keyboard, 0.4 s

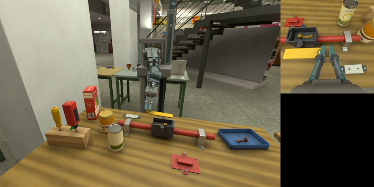R 45 372 670, -22 63 -74, -97 -4 25, 9. Base. Camera 485, 0 39 92, 100 0 0

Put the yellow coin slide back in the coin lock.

> a12 s59 k1 q1 l2 x9
